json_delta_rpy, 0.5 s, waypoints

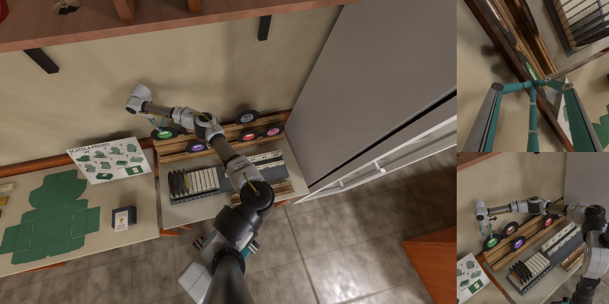R 748 -247 307, 0 0 -100, 9 100 0, 0, tips 0 -3 199, 6 4 199, -4 3 199. Base. Head -49 64. Camera 19 -54 1271, 28 -32 -90, -75 -66 0

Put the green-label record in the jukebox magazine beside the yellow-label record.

{"arm": {"position": {"x": -2.9, "y": -0.6, "z": 60.6}, "rotation": {"roll": 0.0, "pitch": 0.1, "yaw": 0.5}, "grip": 0.14, "thumb": {"thumb_x": 0.0, "thumb_y": 18.9, "thumb_z": -8.1}, "index": {"index_x": -24.3, "index_y": -14.6, "index_z": -12.5}, "middle": {"middle_x": 22.2, "middle_y": -13.2, "middle_z": -12.1}}, "base": {"forward": 0.2, "left": 0.1, "turn_left": 0.0}, "head": {"pan": 0.1, "tilt": 0.0}}
